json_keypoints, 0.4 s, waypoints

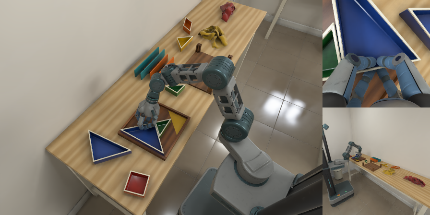R 591 152 44, 2 40 -92, 99 13 8, 7, tips 0 -13 157, 15 0 158, 0 13 157, -15 0 157. Base. Camera 163 541 963, 38 -47 -80, -76 -65 2
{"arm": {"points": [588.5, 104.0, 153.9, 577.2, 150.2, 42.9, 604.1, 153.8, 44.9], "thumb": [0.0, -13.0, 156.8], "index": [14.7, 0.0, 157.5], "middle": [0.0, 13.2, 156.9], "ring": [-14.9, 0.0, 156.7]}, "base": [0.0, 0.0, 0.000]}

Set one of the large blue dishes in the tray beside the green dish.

{"arm": {"points": [588.9, 103.7, 153.4, 568.4, 148.9, 41.8, 613.1, 154.8, 45.1], "thumb": [0.0, -22.5, 156.8], "index": [23.0, 0.0, 156.6], "middle": [0.0, 23.2, 156.8], "ring": [-24.9, 0.0, 156.5]}}
